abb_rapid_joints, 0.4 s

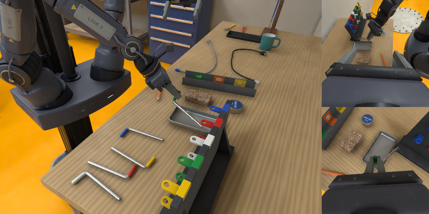R joints -40 39 -6 103 -34 10 10, 501 112 961, 49 45 -75, 76 -63 13, 10. L joints 25 -7 -10 98 36 90 64, 355 299 1158, 33 -74 -58, -94 -30 -15, 110. Torso joints 481. Camera 850 -385 1378, -51 60 -62, 75 66 2
T_ROB_R: MoveAbsJ [-39.6,38.9,-5.7,103.2,-33.9,9.9,9.5], vmax, fine, tool0;
T_ROB_R: g_MoveTo 9.6;
T_ROB_L: MoveAbsJ [24.8,-7.0,-9.6,97.7,35.6,89.8,64.4], vmax, fine, tool0;
T_ROB_L: g_MoveTo 110.0;
Set_torso [480.7];

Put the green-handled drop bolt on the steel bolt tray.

T_ROB_R: MoveAbsJ [-47.7,44.9,-14.6,100.9,-42.3,6.9,5.6], vmax, fine, tool0;
T_ROB_R: g_MoveTo 0.4;
